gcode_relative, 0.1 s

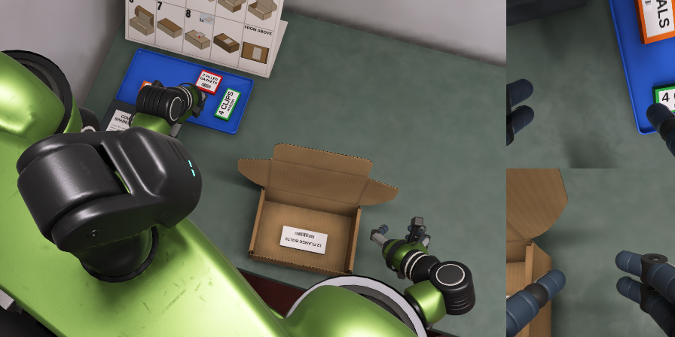R 442 -242 1002, 56 26 -79, 41 -91 -1, 40, tips 0 -29 145, 12 28 147, -12 28 147. L 400 315 966, 0 10 -100, 100 -6 -1, 90, tips 0 54 146, 12 -53 147, -12 -53 147. Base. Camera 6 -159 2218, 29 20 -94, 57 -82 0

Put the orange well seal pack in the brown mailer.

T1 G91 G1 X0.0 Y0.0 Z0.0 A0.0 B0.0 C0.0 S39.4
T2 G91 G1 X12.5 Y23.7 Z-2.6 A-0.9 B-0.7 C3.7 S82.6
T2 M100 (thumb) 0.0 -1.7 0.0
T2 M100 (index) 0.0 1.9 0.0
T2 M100 (middle) 0.0 1.5 0.1
